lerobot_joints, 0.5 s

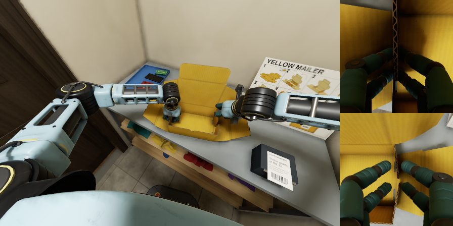R joints 116 49 -120 126 -115 62 -7, 493 -146 954, 53 6 -85, 4 -100 -5, 13, tips 19 -14 131, 19 14 131, -19 15 131, -19 -15 131. L joints 77 33 -91 100 -113 80 -19, 488 90 844, 19 0 -98, 2 -100 0, 0, tips 19 6 130, 19 -8 130, -19 -9 130, -19 4 131. Torso joints 666. Base. Head 14 52. Camera 124 17 1359, 60 15 -79, 23 -97 0
{"right_j1.pos": 115.9, "right_j2.pos": 48.7, "right_j3.pos": -119.9, "right_j4.pos": 125.7, "right_j5.pos": -114.9, "right_j6.pos": 61.8, "right_j7.pos": -6.8, "right_grip.pos": 11, "right_thumb_x.pos": 18.7, "right_thumb_y.pos": -14.5, "right_thumb_z.pos": 131.4, "right_index_x.pos": 18.6, "right_index_y.pos": 14.4, "right_index_z.pos": 131.0, "right_middle_x.pos": -18.6, "right_middle_y.pos": 15.3, "right_middle_z.pos": 131.1, "right_ring_x.pos": -18.6, "right_ring_y.pos": -15.3, "right_ring_z.pos": 131.0, "left_j1.pos": 77.2, "left_j2.pos": 32.8, "left_j3.pos": -91.4, "left_j4.pos": 100.5, "left_j5.pos": -112.5, "left_j6.pos": 79.9, "left_j7.pos": -19.0, "left_grip.pos": 0, "left_thumb_x.pos": 18.7, "left_thumb_y.pos": 5.9, "left_thumb_z.pos": 130.2, "left_index_x.pos": 18.6, "left_index_y.pos": -7.6, "left_index_z.pos": 130.4, "left_middle_x.pos": -18.6, "left_middle_y.pos": -9.4, "left_middle_z.pos": 130.4, "left_ring_x.pos": -18.6, "left_ring_y.pos": 4.1, "left_ring_z.pos": 131.0, "t1.pos": 665.8, "forward.pos": 0.0, "left.pos": 0.0, "turn_left.pos": 0.0, "pan.pos": 13.5, "tilt.pos": 51.8}

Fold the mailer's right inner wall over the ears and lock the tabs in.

{"right_j1.pos": 115.4, "right_j2.pos": 56.1, "right_j3.pos": -111.8, "right_j4.pos": 105.1, "right_j5.pos": -66.0, "right_j6.pos": 76.0, "right_j7.pos": -46.9, "right_grip.pos": 12, "right_thumb_x.pos": 18.1, "right_thumb_y.pos": -14.0, "right_thumb_z.pos": 131.1, "right_index_x.pos": 18.6, "right_index_y.pos": 15.0, "right_index_z.pos": 131.1, "right_middle_x.pos": -18.6, "right_middle_y.pos": 14.3, "right_middle_z.pos": 131.3, "right_ring_x.pos": -18.6, "right_ring_y.pos": -14.3, "right_ring_z.pos": 130.9, "left_j1.pos": 76.8, "left_j2.pos": 32.7, "left_j3.pos": -91.7, "left_j4.pos": 99.9, "left_j5.pos": -112.7, "left_j6.pos": 79.4, "left_j7.pos": -19.3, "left_grip.pos": 0, "left_thumb_x.pos": 18.9, "left_thumb_y.pos": -2.7, "left_thumb_z.pos": 126.5, "left_index_x.pos": 18.6, "left_index_y.pos": 6.8, "left_index_z.pos": 123.8, "left_middle_x.pos": -18.6, "left_middle_y.pos": 5.2, "left_middle_z.pos": 124.0, "left_ring_x.pos": -18.6, "left_ring_y.pos": -11.5, "left_ring_z.pos": 122.9, "t1.pos": 665.4, "forward.pos": -0.1, "left.pos": -0.1, "turn_left.pos": 0.0, "pan.pos": 13.5, "tilt.pos": 51.8}
